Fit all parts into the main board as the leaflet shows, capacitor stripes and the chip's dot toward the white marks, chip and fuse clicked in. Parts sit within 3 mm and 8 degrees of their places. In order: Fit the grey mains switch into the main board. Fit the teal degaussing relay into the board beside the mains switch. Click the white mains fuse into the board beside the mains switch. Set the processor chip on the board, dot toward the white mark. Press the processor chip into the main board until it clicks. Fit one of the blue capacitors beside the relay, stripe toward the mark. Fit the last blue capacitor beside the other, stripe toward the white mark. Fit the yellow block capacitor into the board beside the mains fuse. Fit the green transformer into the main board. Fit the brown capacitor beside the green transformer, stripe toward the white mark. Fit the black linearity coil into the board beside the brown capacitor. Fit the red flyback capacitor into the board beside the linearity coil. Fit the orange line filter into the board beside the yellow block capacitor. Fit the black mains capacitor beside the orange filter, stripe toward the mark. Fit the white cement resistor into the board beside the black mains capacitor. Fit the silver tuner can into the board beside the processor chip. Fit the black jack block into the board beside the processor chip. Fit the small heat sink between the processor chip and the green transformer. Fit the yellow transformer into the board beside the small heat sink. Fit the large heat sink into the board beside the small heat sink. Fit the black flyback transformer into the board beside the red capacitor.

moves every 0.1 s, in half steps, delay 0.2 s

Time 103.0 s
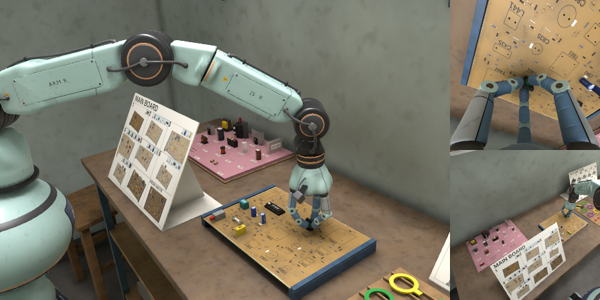C523 R536641458499600500444500583013t500489644i514506647m485507646e459538462

R499512502500502500500
R500508500
R500506500
R500508500t500501500
R500508500
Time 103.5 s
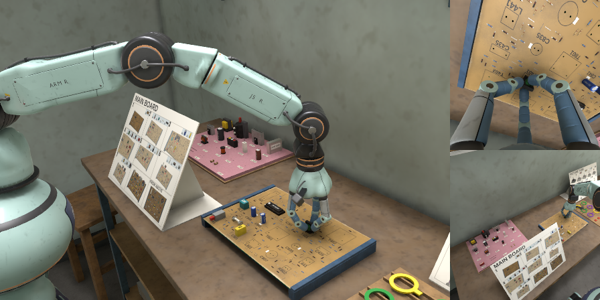C523 R536643458499600500446500584013t500489644i514506646m485507646e459539462

R500506500
R500504500
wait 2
Ri493499497m508499497
Rt500501500i498500499m502500499
Rt500499500i501501500m499501500
Rt500496500i503502500m497502500
Rt500493500i504503500m495503500
Rt500489501i508506500m492506500
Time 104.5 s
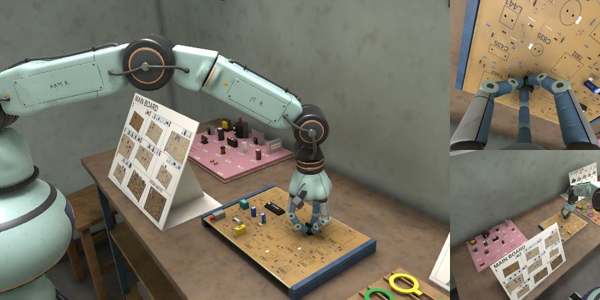C523 R536644458500600500446500584014t500489645i515507646m485507646e459541462

Rt500491501i506505500m495505500
Rt500493501i503503500
Rt500497501
hold
R500494500
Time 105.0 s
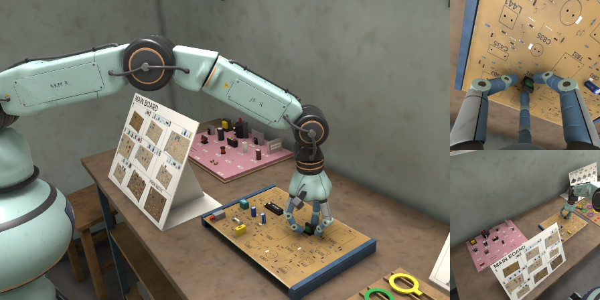C523 R536645458499600500446500584034t500477646i522512646m478512646e459541462

R499474502
R497454510501498498500
R492452543501494498500
R486462578502490496500
R479476599502486496500
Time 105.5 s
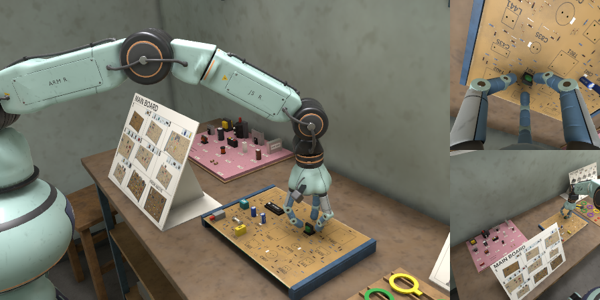C523 R536639459500600500445500584035t500475646i522512646m478513646e458536463

R478486607502486496500
R479492608502486496500
R478494610504486497500
R478498610504486497500
R478500610503486495500
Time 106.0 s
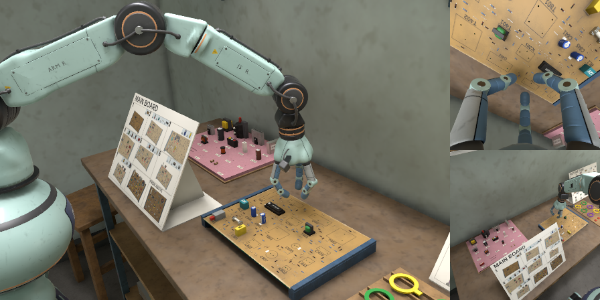C523 R531633484504600502436501577035t500475646i522512646m478513646e454525476

R478500610503486495500
R477500609502486496500
R479500608502488496500
R479500608503488495500
R478502607503486495500
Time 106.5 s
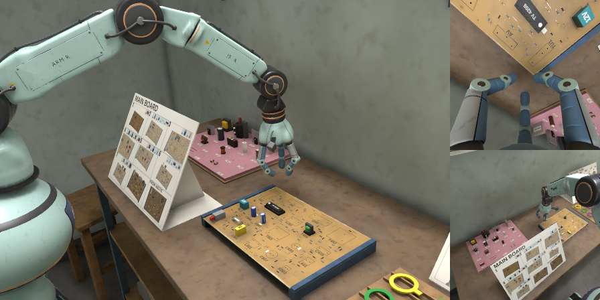C523 R525633515507600504426502567035t500475646i522512646m478513646e450522491

R477500609503486495500
R478500610503486495500
R479502608503486495500
R479504608503486495500
R479506608501486494500
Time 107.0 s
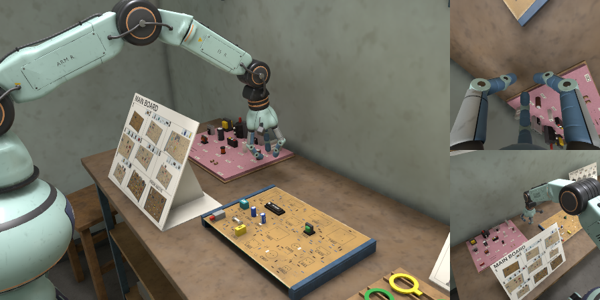C523 R519633545511599507418505558035t500475646i522512646m478513646e445526506

R481510596500488496500
R484514577502492496500
R491524545502494496500
R496526516
R501518503
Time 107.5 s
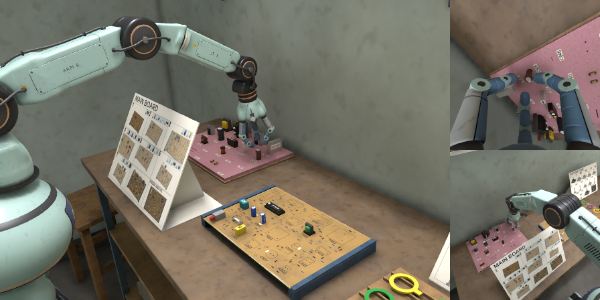C523 R514635571515599509413509548035t500475646i522512646m478513646e441537518

hold
hold
hold
hold
R498516499499500502500t500507500i494497500m505497500
R499532497t500512500i490495500m510495500
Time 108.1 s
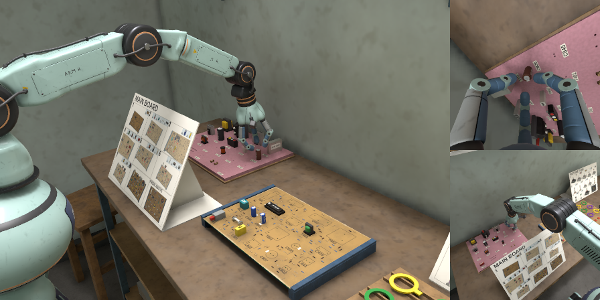C523 R513639573515598509412509547035t500475646i522512646m478513646e441540520

R501534498499500502500t500512500i490495500m510495500
R502524501t500505500i496498500m509495500
R500512500t500501500i496497500m501499500
Rt500503498i496497498m503498498
Rt500508496i491495495m508496495
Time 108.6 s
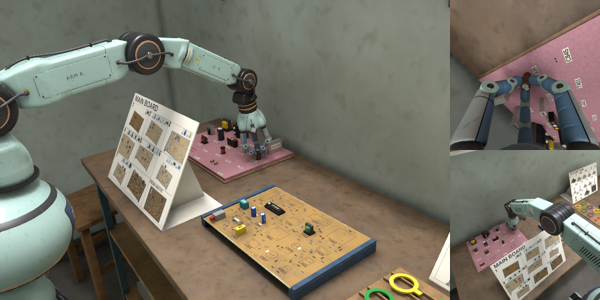C523 R513645573514599509412508547015t500486647i514508647m486509647e441546520

Rt500511495i488493493m512493493
hold
hold
hold
hold
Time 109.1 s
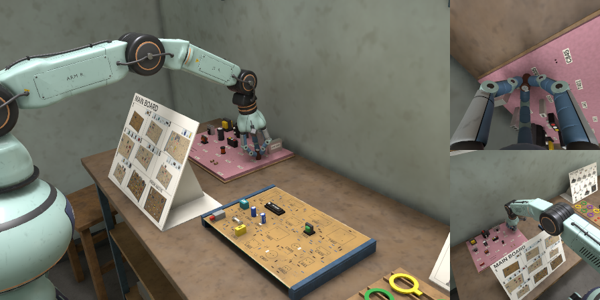C523 R513645573514599509412508547013t500487646i513507646m486508646e441546520

hold
R501482498502506501500
R500460491501516503500
R504450462504538506500
R507454428504560511500
R510464404504570513500
R512478396503572513500
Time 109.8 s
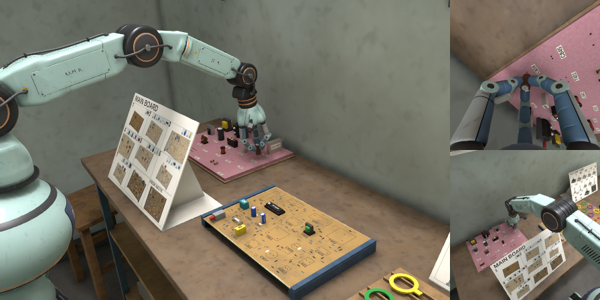C523 R514639569513599508420506560013t500487646i512507646m486508646e442539518

R512486392501574512500
R511492394501574512500
R512496392501576512500
R512500392499576511500
R511500394497574510500
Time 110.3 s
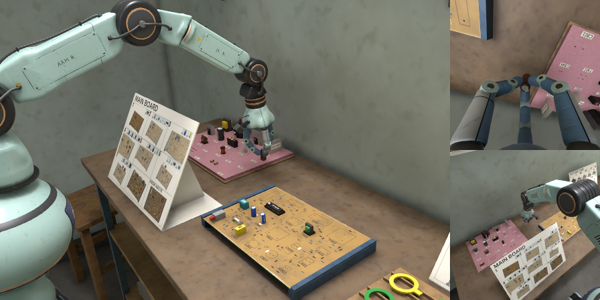C523 R516632542507600504476498597013t500487646i512507646m486508646e445525505

R512500392496574509500
R511500394496574507500
R511500394495574506500
R511500394495574506500
R511500394493574505500
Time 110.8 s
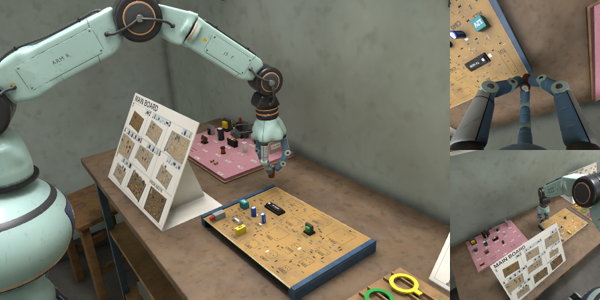C523 R519632512500600500546500589013t500487646i512507646m486508646e449521491

R512500392491576504500
R512500392491576504500
R512502392491574504500
R511502394489574504500
R511504394487574503500
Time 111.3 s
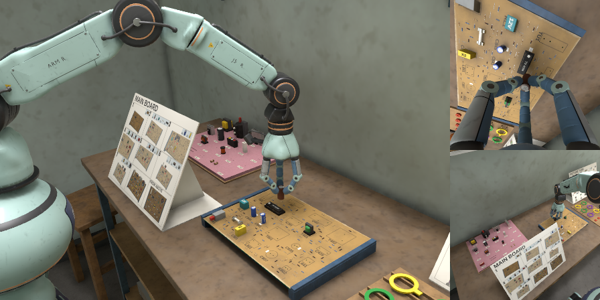C523 R522632482494600496593508537013t500487646i512507646m486508646e453522477

R511506394487572500500
R509510406488564501500
R509514424490552502500
R506522456493532501500
R502528483496514498500
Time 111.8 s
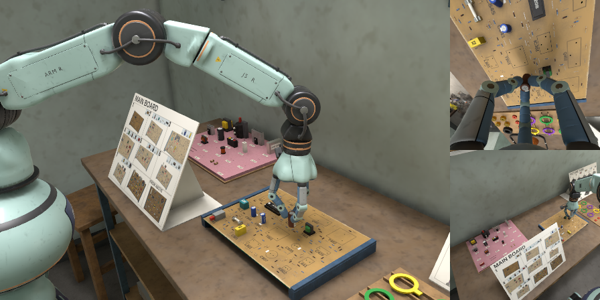C523 R525634454487599492595510470013t500487646i512507646m486508646e457529463

R501518498496504498500
R500506500
hold
hold
hold
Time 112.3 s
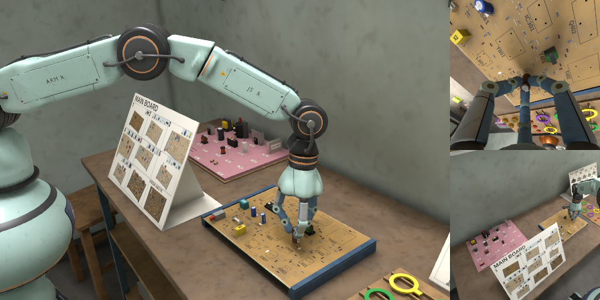C523 R525638448486598490589508455013t500487646i512507646m486508646e458535460

R499502502501500498500
R499506502504500497500
R499508502
R499510502501500498500
R499508502
R500506500
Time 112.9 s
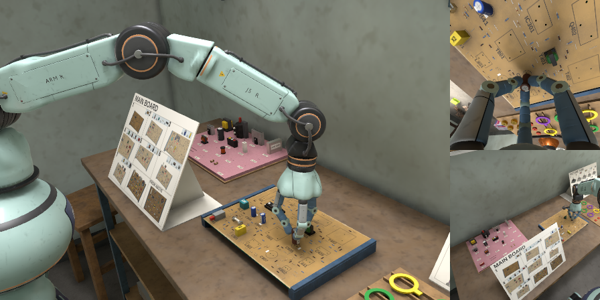C523 R525639448487599491589508455013t500487646i512507646m486508646e458534460

R500508500
R500508500
R500506500
R500504500
hold
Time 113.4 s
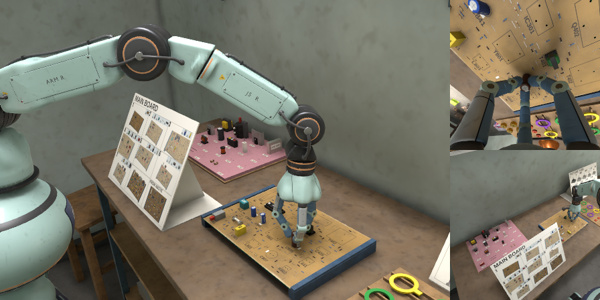C523 R525642448488599491589507455013t500487646i512507646m486508646e458535460

Rm512494494
hold
Rt500506497i492495496m509496496
Rt500502499i498498499m502499499
Rt500499500i501501500m499500500
Rt500497500i503502500m497502500
Rt500493500i505503500m496502500
Rt500490500i508504500m493504500
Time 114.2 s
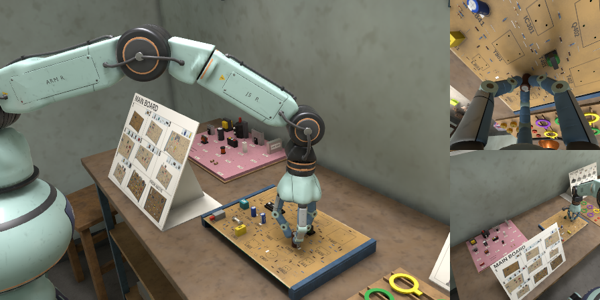C523 R525642448488599491589507455016t500486646i513508646m485509646e458535460

Rt500493500i505503500m496503500
Rm498501500
hold
hold
R500494500
R500474500
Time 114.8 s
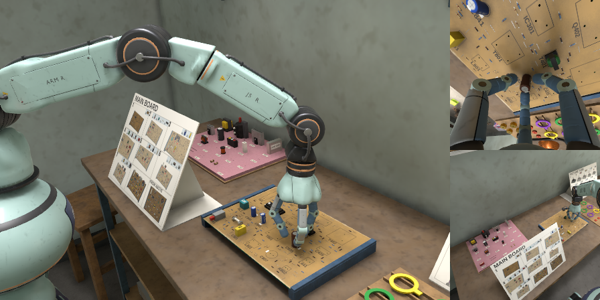C523 R525642448488599491589507455031t500477646i520512646m480512646e458536460

R497458510
R488462541503496499500
R478478576503492499500
R472488596503490499500
R469492603503490499500
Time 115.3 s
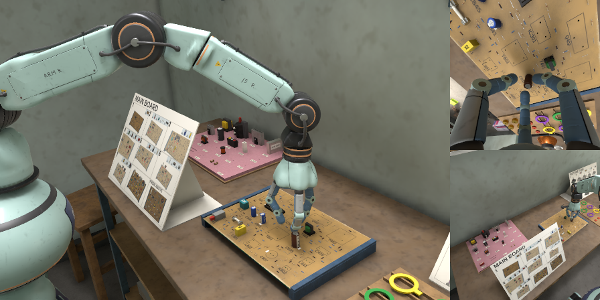C523 R524635454488599492590507457031t500477646i520512646m480512646e456529462

R468496605503490499500
R469498606503490499500
R469500606504490500500
R469500603504490500500
R470500604504490497500
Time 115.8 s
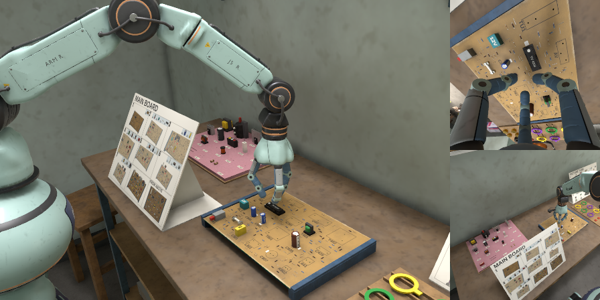C523 R515633483491599493594506467031t500477646i520512646m480512646e452519477

R469500606504490497500
R468500605504490497500
R469498606503490499500
R470500604503490499500
R469500606505490498500
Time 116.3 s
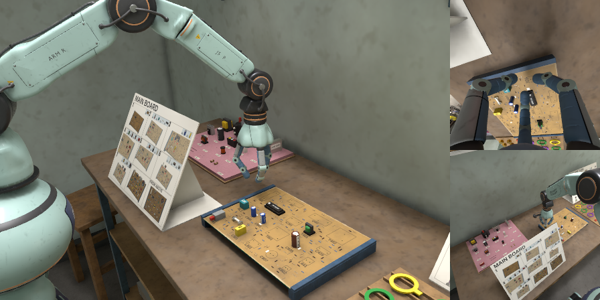C523 R507633511493600495597505476031t500477646i520512646m480512646e447516491

R469500606505490498500
R469500603504490497500
R468500605503490499500
R470500604503490499500
R470502604504490497500
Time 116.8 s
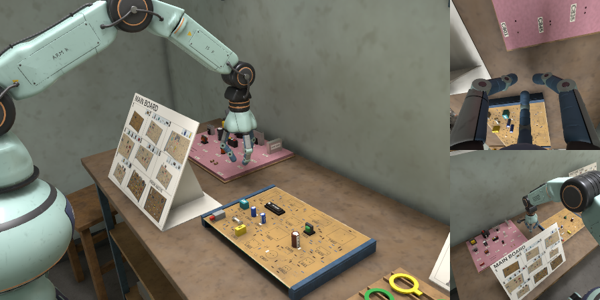C523 R499633540496600497599504485031t500477646i520512646m480512646e441518506

R469500603504488497500
R468502605504488497500
R470504604504490497500
R470508604504490497500
R470512599504490497500
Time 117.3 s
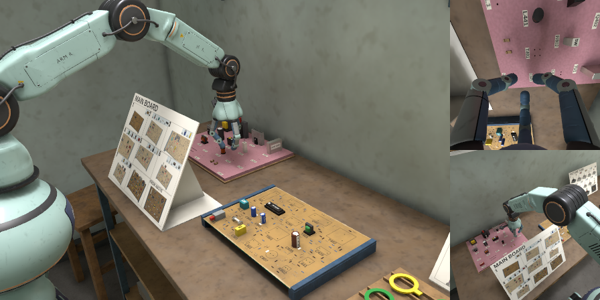C523 R490634569498600498600502496031t500477646i520512646m480512646e435524520

R474520588503492499500
R481526569503494499500
R489530539501496498500
R496528512501498498500
R499518502
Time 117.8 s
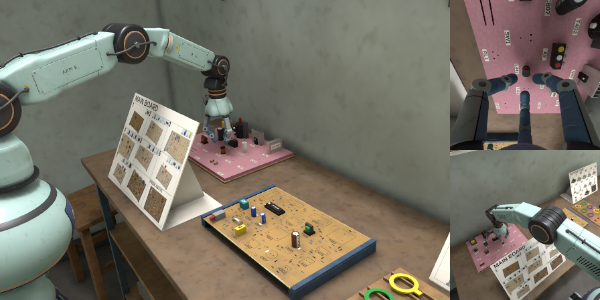C523 R484639591499600500600501503031t500477646i520512646m480512646e430540531

hold
hold
hold
hold
R503514499t500504500i496498500m504498500
R503528499499498502500
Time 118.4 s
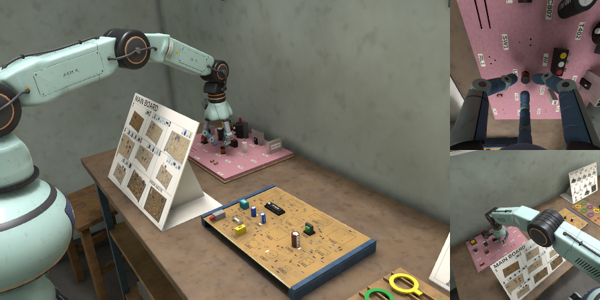C523 R483642592500600500600500504031t500477646i520512646m480512646e430544532

R501530498t500504500i496498500
R501522498t500504500i496497500m504498500
R500512500t500504500i496497500m504498500
Rt500504500m504498500
Rt500504500i496498500m504498500
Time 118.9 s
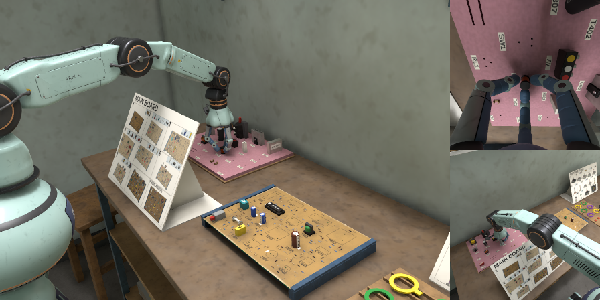C523 R484648591499600499600501504020t500482646i515509646m484509646e430550533

R500500500t500504500i496498500m504498500
Rt500499500i499500500m504497500
Rt500503498i496497497m504497497
Rt500507497i491495495m508495495
Rt500511495i488493493m511494493
hold
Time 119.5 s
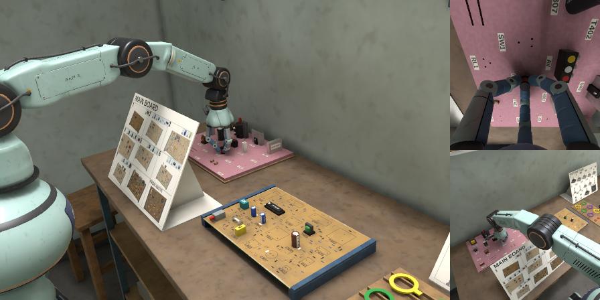C523 R484648592499600500600501504013t500485647i513507647m488507647e430550533

hold
R500480500t500508496
R502456496
R506432479
R511424456
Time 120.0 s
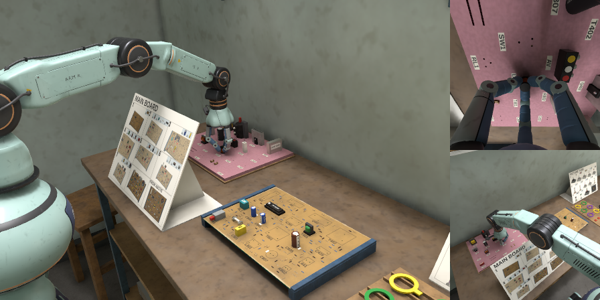C523 R484646592499600499600501504010t500487646i511507646m489507646e430549533

R520436429
R528460409
R531480399
R529494398
R529498398
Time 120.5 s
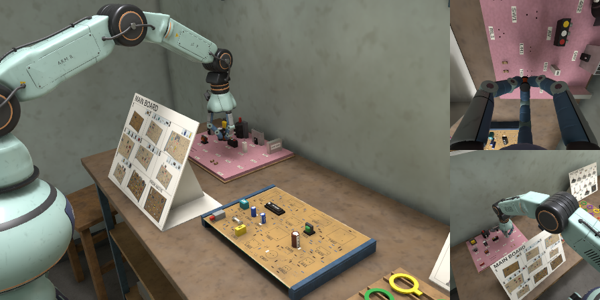C523 R488630577499600500600501505010t500487646i511507646m489507646e432526524

R531500397
R532500395
R531500394498498499500
R530500396
R529500398
